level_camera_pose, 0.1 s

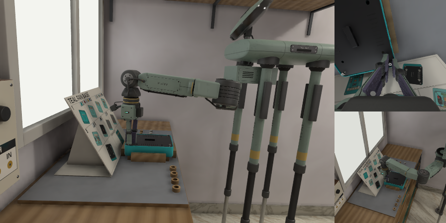R -135 290 872, 0 100 0, -19 0 -98, 7. Base. Camera 1144, 1 19 98, 100 -6 0
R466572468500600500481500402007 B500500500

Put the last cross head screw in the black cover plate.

R466572467500600499437500422000
